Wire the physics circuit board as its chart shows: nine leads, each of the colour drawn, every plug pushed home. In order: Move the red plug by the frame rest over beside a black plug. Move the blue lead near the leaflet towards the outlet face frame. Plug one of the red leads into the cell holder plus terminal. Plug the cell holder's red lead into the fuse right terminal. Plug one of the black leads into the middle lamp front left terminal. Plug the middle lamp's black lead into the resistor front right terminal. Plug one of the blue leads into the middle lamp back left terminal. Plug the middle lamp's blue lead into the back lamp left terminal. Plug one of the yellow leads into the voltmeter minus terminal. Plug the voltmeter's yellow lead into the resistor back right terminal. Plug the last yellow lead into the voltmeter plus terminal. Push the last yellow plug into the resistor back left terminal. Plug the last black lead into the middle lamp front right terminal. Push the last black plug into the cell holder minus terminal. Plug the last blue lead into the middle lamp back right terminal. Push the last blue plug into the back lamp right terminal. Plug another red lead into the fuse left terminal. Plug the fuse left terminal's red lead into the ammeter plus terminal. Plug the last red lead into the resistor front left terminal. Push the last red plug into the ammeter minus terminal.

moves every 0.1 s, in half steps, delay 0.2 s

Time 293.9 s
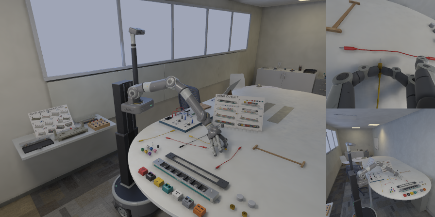C520 R605693558547565440430487430004t500484659i530603673m500511661r470598675e516594660

R500492502r500497501
R500482504500498500500
R497474508498496502500t500514490m500477484r500498501
R493468511497494506500t500511493i500503498m500482489r500496502
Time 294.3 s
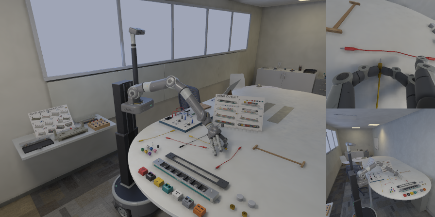C520 R605692558548565441430487430004t500484659i530603673m500511661r470596676e516593661

R492462519495492510500t500508495m500487492r500496502
R490456525493488511500r500498501
R487450531491484513500i500504497r500501500
R483444535488480517500t500510494i500505497m500484490r500502499
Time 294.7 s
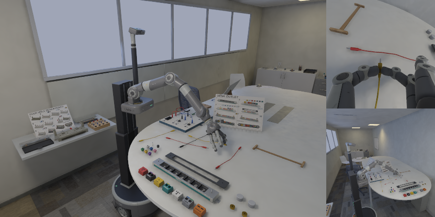C520 R604684562548565441435481426004t500484659i530603674m500511661r470592677e514586663

R482438543488478521500t500512492m500482488
R479434550486474525500t500513491m500480486
R475432556484470527500t500514490m500477484
R471432560481468528500t500516489m500475482
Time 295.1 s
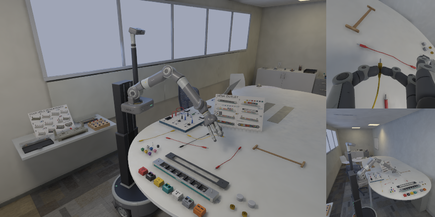C520 R600671571548566443451466420004t500484659i530606672m500511661r470594677e510573669

R466434561481466528500
R466438565481466530500
R462438565481466530500
R460438565481464530500
